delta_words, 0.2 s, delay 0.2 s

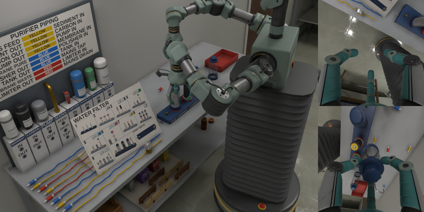R 32 919 1663, 0 100 0, -57 0 82, 51, tips 0 -32 146, 30 17 146, -29 17 146. L 35 896 1237, 0 100 1, -23 -1 97, 69, tips 0 43 147, 37 -21 147, -37 -21 147. Base. Camera 2017, -4 60 80, 100 6 0

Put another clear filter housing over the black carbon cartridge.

R right 56 up 6 near 41 ccw 28 close 15t500522492i474483488m526484487 L right 0 tipaway 0 open 1t500500500i500500500m500500500 B500500500
